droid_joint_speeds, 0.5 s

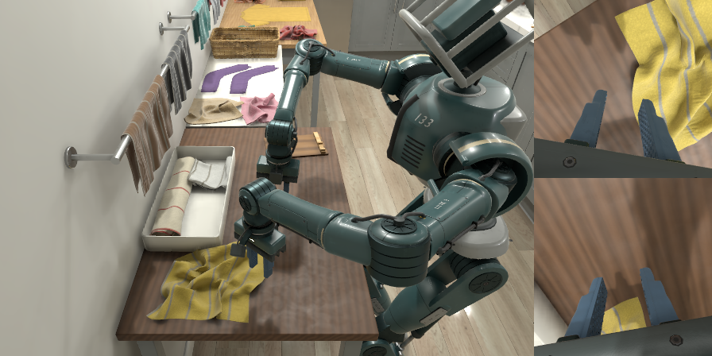R joints 102 17 -111 97 -82 71 -4, 444 -32 86, 4 0 -100, -98 17 -4, 36. L joints 103 46 -111 96 -83 77 -83, 486 234 101, 0 1 -100, 75 -66 -1, 35. Torso joints 355. Base. Camera 459 842 819, 1 -80 -61, -100 0 -2

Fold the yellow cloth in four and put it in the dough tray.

[-0.13, -0.30, 0.03, -0.33, 0.03, 0.02, 0.01, 0.67, -0.10, 0.04, -0.03, -0.22, -0.03, -0.08, 0.40, 0.69, 0.000, 0.000, 0.000, 0.000]
